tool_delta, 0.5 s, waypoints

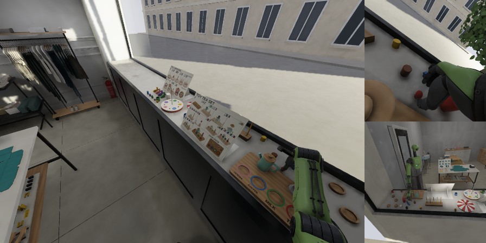R 585 622 368, 0 100 0, 81 0 59, 41, tips 15 19 124, 24 75 125, 7 75 125, -10 41 65. Base. Camera 672, 0 63 77, 100 0 0

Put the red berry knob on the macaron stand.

R500500534501499497491t500507499i499497500m500495499r500500499 B500500500
